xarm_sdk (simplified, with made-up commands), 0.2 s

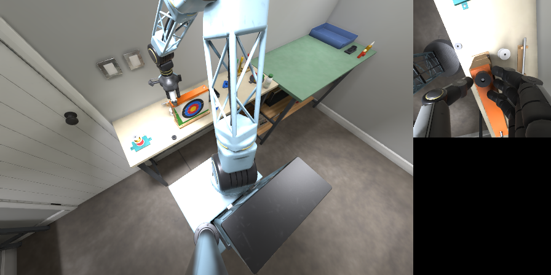R 607 -37 258, 3 -1 -100, 93 -36 3, 43, tips 0 -32 175, 30 28 177, 0 35 178, -30 23 176. Base. Camera -6 165 864, 40 -29 -87, -59 -81 0
arm.set_servo_cartesian([606.7, -36.6, 257.9, 178.4, -0.1, 68.7])
arm.set_gripper_position(241)
arm.move_thumb(0.0, -31.6, 175.2)
arm.move_index(30.3, 27.7, 177.0)
arm.move_middle(0.0, 34.9, 178.5)
arm.move_ring(-30.3, 22.8, 176.0)
base.move(0.0, 0.0, 0.0)

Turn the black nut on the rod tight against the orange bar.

arm.set_servo_cartesian([609.8, -37.1, 257.6, 178.4, -0.1, 90.7])
arm.set_gripper_position(264)
arm.move_thumb(0.0, -35.5, 176.2)
arm.move_index(30.3, 31.4, 177.7)
arm.move_middle(0.0, 34.2, 178.5)
arm.move_ring(-30.3, 31.3, 177.7)
